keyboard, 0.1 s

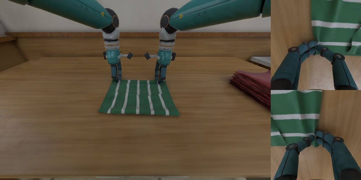R 120 242 392, -1 100 0, 1 0 100, 2, tips 0 -11 145, 12 8 147, -12 8 147. L -93 241 401, 1 100 0, -3 0 -100, 0, tips 0 9 145, 12 -7 147, -12 -8 147. Base. Head 0 38. Camera 1058, 0 62 79, 100 0 0

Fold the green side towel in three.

R> x2 thumb 0 1 1 index 0 -1 0 middle 0 -1 0 L> thumb 0 -1 0 index 0 1 0 middle 0 2 0
